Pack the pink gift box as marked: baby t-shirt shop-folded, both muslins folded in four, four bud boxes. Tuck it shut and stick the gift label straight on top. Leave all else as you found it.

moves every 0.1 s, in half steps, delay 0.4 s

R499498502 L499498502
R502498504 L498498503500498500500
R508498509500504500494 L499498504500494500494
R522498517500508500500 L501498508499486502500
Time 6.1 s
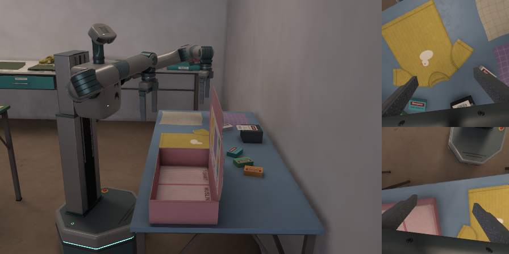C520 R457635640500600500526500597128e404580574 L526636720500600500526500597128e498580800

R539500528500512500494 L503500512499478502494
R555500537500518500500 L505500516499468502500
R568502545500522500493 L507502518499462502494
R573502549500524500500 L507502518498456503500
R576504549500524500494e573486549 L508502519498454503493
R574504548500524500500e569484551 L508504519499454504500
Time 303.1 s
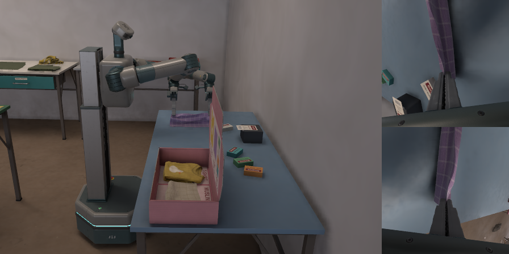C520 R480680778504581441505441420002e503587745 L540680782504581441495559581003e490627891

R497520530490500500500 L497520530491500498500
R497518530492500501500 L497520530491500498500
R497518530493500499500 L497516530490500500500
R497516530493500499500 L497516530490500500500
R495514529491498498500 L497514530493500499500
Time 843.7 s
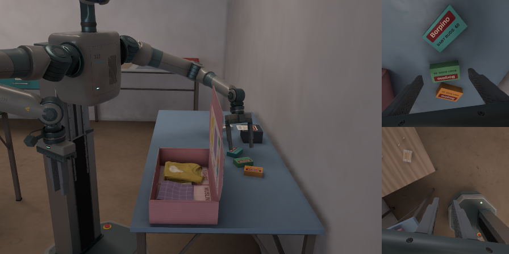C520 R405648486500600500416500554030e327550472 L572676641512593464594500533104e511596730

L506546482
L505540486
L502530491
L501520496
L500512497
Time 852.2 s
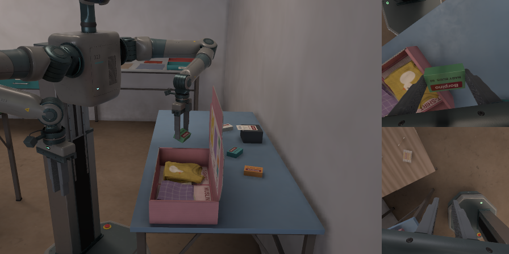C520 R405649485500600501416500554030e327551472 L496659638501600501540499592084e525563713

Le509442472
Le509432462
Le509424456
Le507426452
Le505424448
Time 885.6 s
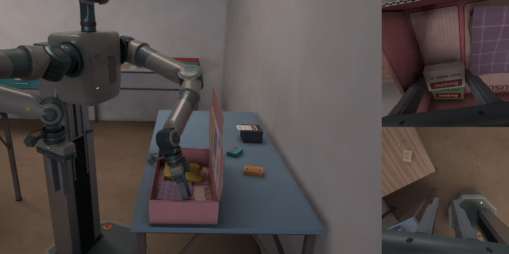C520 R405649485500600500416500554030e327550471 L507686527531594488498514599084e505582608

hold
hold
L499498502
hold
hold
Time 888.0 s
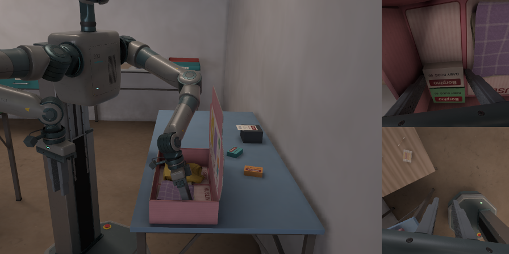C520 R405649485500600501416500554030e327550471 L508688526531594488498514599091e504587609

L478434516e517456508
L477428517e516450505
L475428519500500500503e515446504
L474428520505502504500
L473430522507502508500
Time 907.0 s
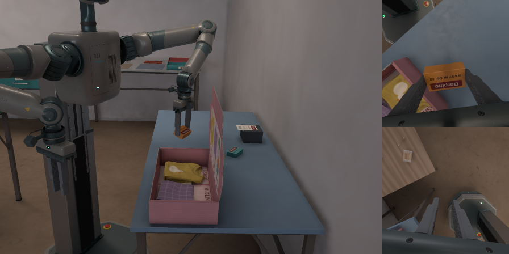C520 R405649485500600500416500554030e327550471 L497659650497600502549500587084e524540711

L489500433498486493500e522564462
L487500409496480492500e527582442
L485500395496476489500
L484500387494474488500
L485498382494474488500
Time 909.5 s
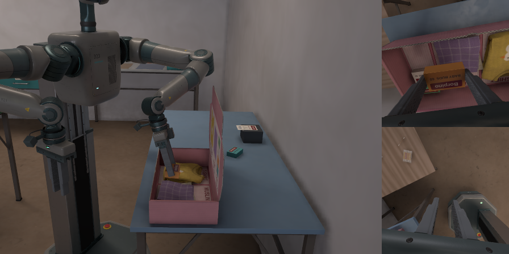C520 R405649485500600500416500554030e327550471 L490662548529595490502510600084e517566621

L501500476
hold
L501498498498500499500
L499498502
hold
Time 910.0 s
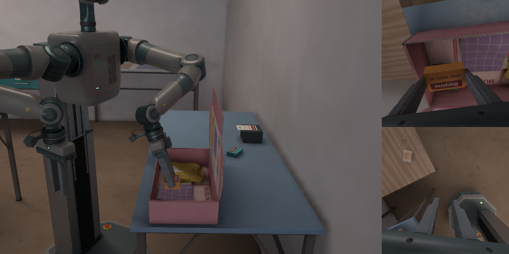C520 R405649485500600501416500554030e327550471 L491663530534593488499513599084e508569608

hold
hold
L498502503
L496506502
L493516502
L492524501
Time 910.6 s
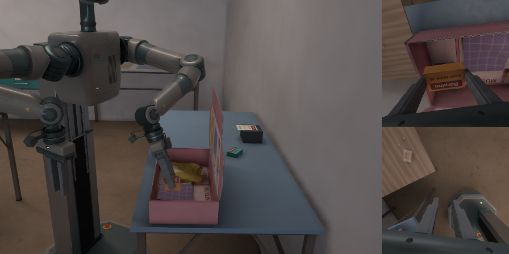C520 R405649485500600501416500554030e327550471 L491663530535593487499514599084e507569608

L490534500
L491540498e486526489
L493544499
L497544498
L500546497
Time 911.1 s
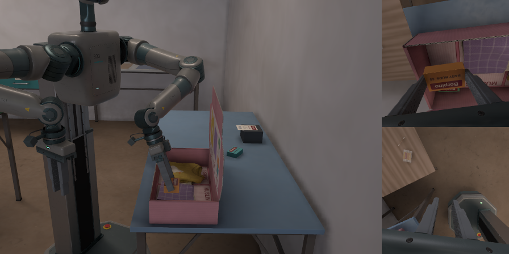C520 R405649485500600501416500554030e327550471 L490666529535593487499514599084e506571607

L502544494
L511542493
L513542493e487542497
L515542494e488554503
L512542494e486556505
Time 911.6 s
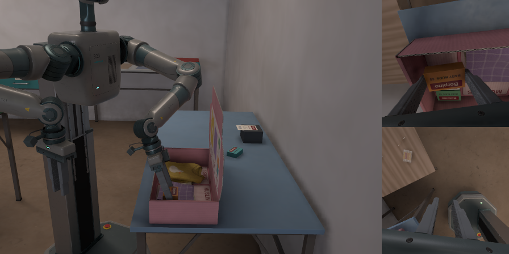C520 R405649485500600500416500554030e327550471 L489676528535593487499514599084e504577605

L512538497e488544503
L514532498
L513520500
L512510501
hold
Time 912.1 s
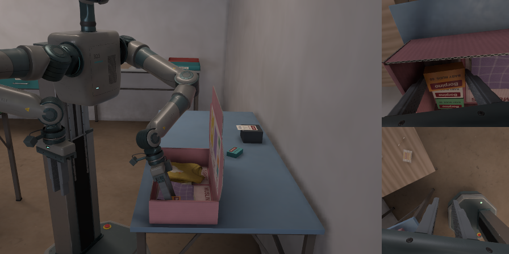C520 R405649485500600501416500554030e327550471 L492685527534593488499514599084e501586606

L505502504
hold
hold
L499498502
hold
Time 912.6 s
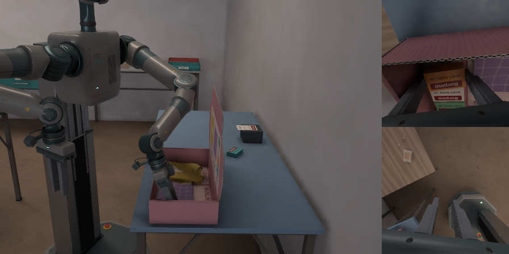C520 R405649485500600501416500554030e327550471 L494689526534593487499514599084e501590606

hold
hold
L499498502500500500510
L499498502500500500507
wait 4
L499492504
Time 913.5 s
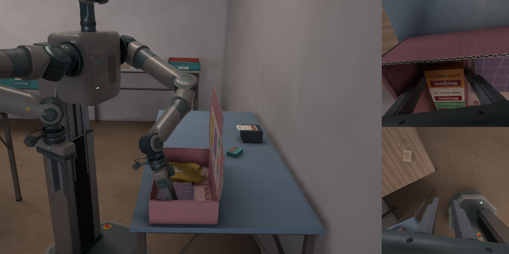C520 R405649485500600501416500554030e327550471 L494689526534593488499514599091e500590606

L497486508
L491470508
L484454511
L477438513
L471430515e514454501
L471426518500500503500
L472424519502500507503
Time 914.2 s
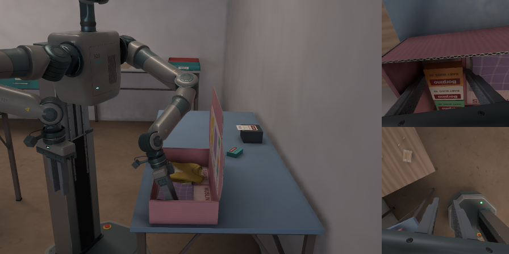C520 R405649485500600501416500554030e327550471 L494686527535593487499514599091e501589607

L476428522506500515500
L477432523508502522500
L480440520508504526500
L485448519508504526500e521478522
L488460516507502521500e515478514
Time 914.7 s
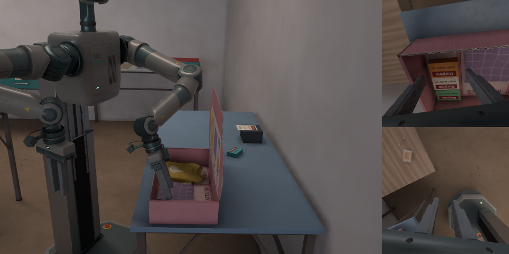C520 R405649485500600501416500554030e327550471 L488672529532594488498514599094e505581608

L493472512505500514500e510484510
L494486508504500508500
hold
L498496503
hold
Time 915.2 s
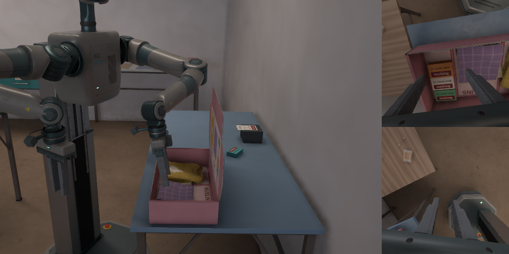C520 R405649485500600501416500554030e327550471 L485661533517598492499508600094e510575612

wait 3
Le498478493
Le494456485
Le492436481
Le487428477
L500498503e486436476
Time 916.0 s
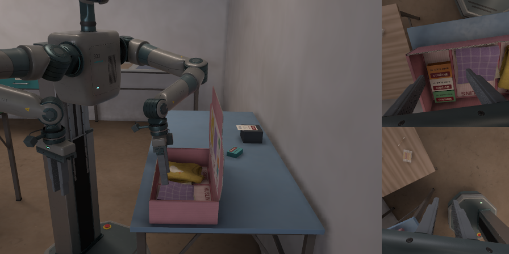C520 R405649485500600501416500554030e327550471 L485660533514599494498507600094e510573613

Le486456482
hold
hold
hold
hold
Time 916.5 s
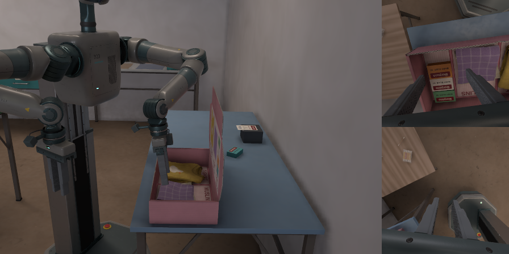C520 R405649485500600501416500554030e327550472 L485660533514599494498507600094e509562609

L500496513
L500496526499502502503
L502494550500502503500
L504492574502504504500e533482546
L506488596503504502500
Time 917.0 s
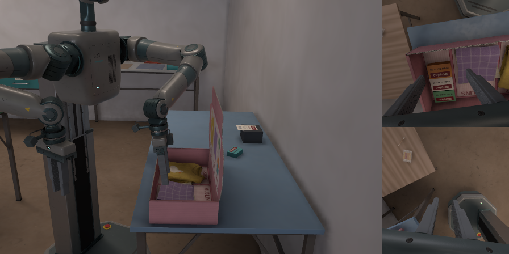C520 R405649485500600501416500554030e327550471 L485660533514599494498507600094e508559608

L509486613505506504500
L508486623505506504500
L509488626505506506504
L509490626505506506500e544480590
L509492626506506505500e538478588
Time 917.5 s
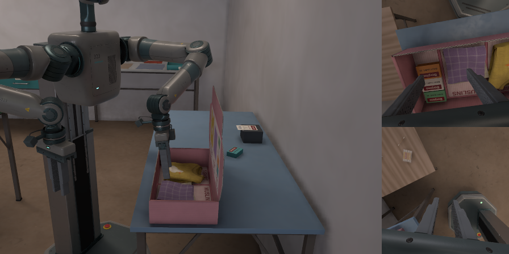C520 R405649485500600501416500554030e327550471 L486659546513599494501506600097e513556616

L509492626506506505500e534478590
L509494626505506504503e532482593
L510494627506506505500
L510496627506506505500
L512498625504508505500
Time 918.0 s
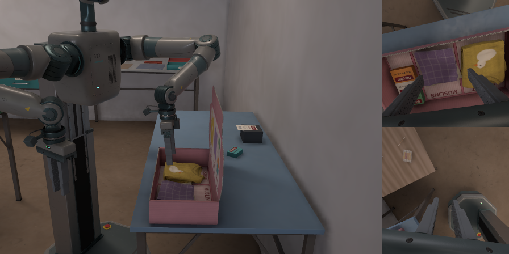C520 R405649485500600501416500554030e327550471 L488657571509600496505503600101e523551634

L510500624504510505500e520490612
L510500624502512507500e513490617
L507502625504512505500e509490616
L507502625502512507500e503492624
L507502625501512506500e496514639
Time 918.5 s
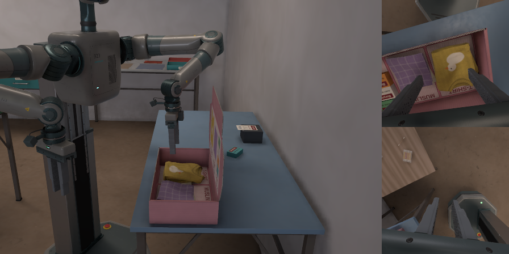C520 R405649485500600501416500554030e327550471 L490656596506600499510501600104e529549656

L510502624501512506500e488532653
L509504626502512504500e480548667
L512502625504514505500e468540665
L512502625504514505500e454542667
L516500623502514504500e441530664
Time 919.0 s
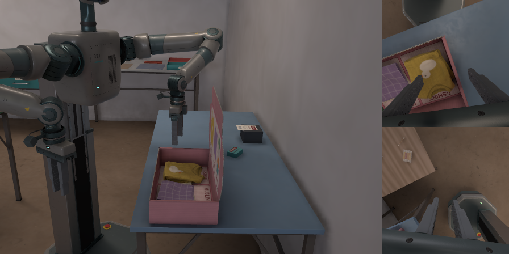C520 R405649485500600501416500554030e327550472 L492657621501600499519501598104e531547682

L517502622502514504500e429530663
L528500620502514501500e418524654
L538500618500514500500e410514643
L551500613500512497500e407508630
L562500606500512497500e408514616
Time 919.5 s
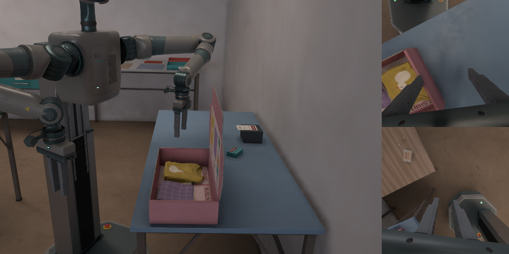C520 R405649485500600501416500554030e327550471 L495657647498600500528501596104e524556717

L572500599501512496500
L581498588500514497500
L594498565500516497500
L605500541500516497500
L615504515501516496500
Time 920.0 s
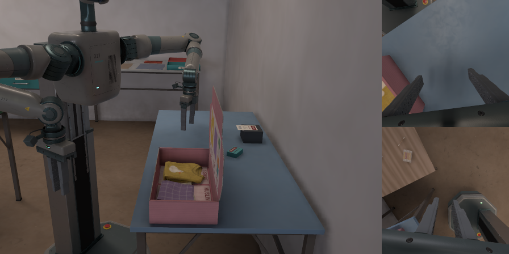C520 R405648486500600500416500554030e327550471 L505658670498600500537501593104e505559747

L618510498500514497500
L618516485501512498500e553492448
L617520482501510498500e559492437
L616524478500508497500
L614528477500506497500
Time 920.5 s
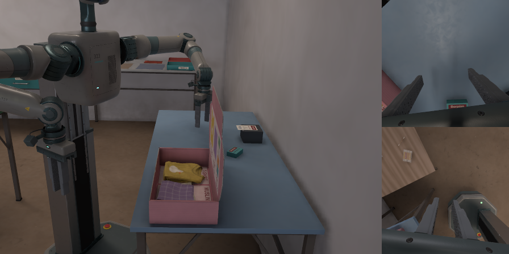C520 R405648486500600500416500554030e327550471 L525658680499600500547501588104e497560755

L607536466500506497500
L597544456
L583548448
L566548447500502497500
L546538457e538518431
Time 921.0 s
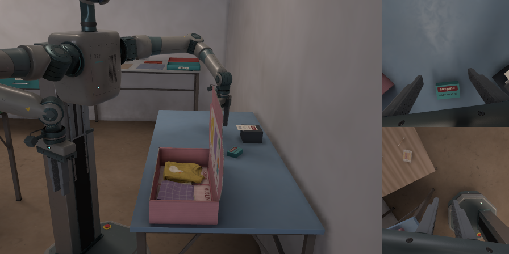C520 R405649486500600500416500554030e327550471 L550663676499600500553501585104e508559744

L529526469e526510450
L515512484e516506469
hold
hold
L499498502
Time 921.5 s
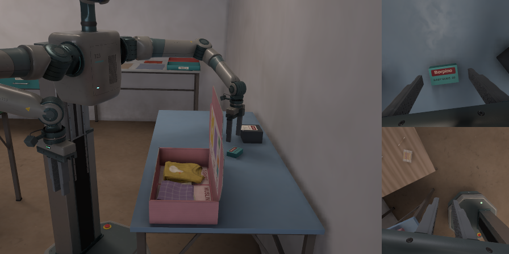C520 R406648485500600500416500554030e327550471 L565673667499600500554500584104e519565727

hold
hold
L500502500
L500508500
L501518498
L502528497500502500500
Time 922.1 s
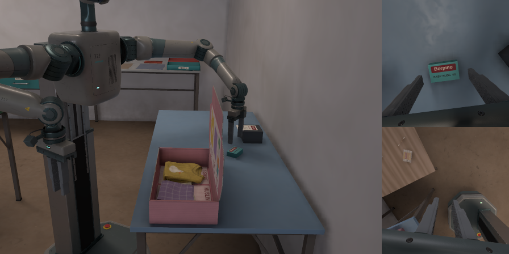C520 R405648486500600500416500554030e327550472 L566674665500600500554500584104e520565724

L502538497
L504544495500502500497
L501548496
L500548497
L499544502
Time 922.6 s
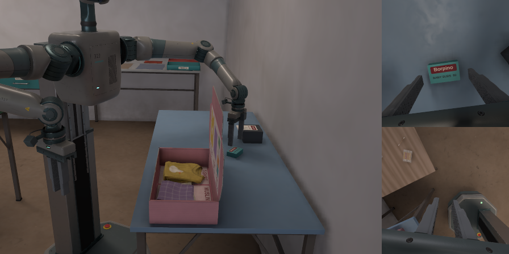C520 R405649486500600500416500554030e327550472 L567677665500600500555500584104e521567723

L499540502
L499530502
L499520502
hold
L499504502
